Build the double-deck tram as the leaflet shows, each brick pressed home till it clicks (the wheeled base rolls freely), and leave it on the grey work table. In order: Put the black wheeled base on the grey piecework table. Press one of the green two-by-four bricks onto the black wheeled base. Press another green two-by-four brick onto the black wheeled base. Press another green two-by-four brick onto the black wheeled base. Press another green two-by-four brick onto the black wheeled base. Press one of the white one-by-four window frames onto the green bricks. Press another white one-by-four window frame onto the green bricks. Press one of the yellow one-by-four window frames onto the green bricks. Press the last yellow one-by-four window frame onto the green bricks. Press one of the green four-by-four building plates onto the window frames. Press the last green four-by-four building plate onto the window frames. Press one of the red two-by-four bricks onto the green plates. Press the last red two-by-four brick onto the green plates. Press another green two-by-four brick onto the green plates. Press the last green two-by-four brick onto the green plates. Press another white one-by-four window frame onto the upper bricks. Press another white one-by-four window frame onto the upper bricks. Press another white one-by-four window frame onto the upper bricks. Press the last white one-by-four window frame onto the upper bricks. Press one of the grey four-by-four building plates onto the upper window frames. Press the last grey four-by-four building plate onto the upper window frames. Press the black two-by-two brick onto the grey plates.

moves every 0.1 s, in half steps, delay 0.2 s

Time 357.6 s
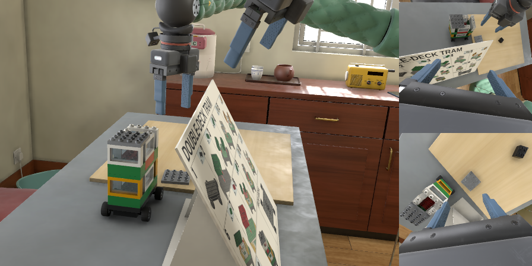C518 R491571496500600500563501578077e548504610 L522530438468587538554484583110e642528358

R507536516500562500500
R507536514500560500500e496512489
R507536511500560500500
R506538508500562500500
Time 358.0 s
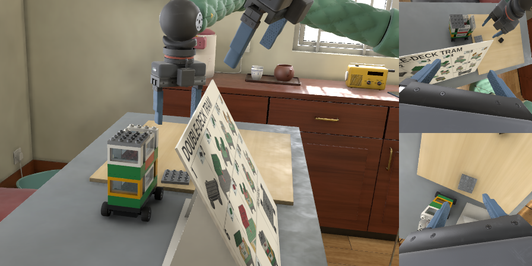C518 R492578500500600500590500543077e548504613 L522530438468587538554484583110e642528358

R505546507500556500500
R503558505500548500500
R503564505500530500500
R503562503
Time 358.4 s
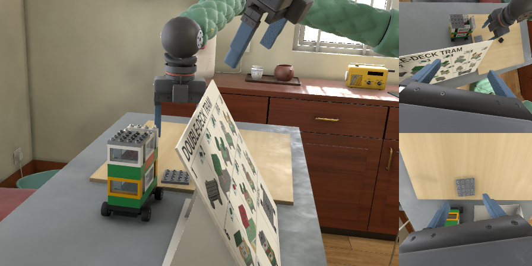C518 R493588501500600500600500503077e548505613 L522530438468587538554484583110e642528358

R502540501
R503518503
hold
hold
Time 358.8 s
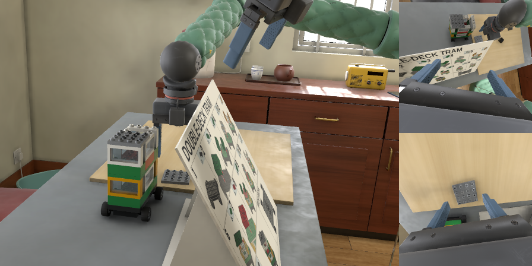C518 R493599501500600500600500493077e546510612 L522530438468587538554484583110e642528358

R500496503
hold
hold
hold
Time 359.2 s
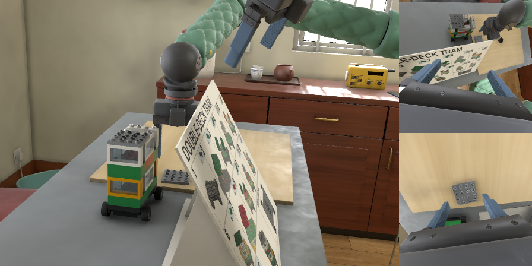C518 R493599501500600500600500494077e546511613 L522530438468587538554484583110e642528358

R503496503
hold
hold
R502496504
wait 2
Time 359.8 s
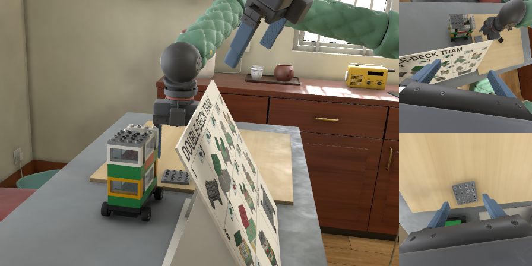C518 R493599501500600500600500494077e546511613 L522530438468587538554484583110e642528358

R503510503
R503526503
R503546503
R503554503
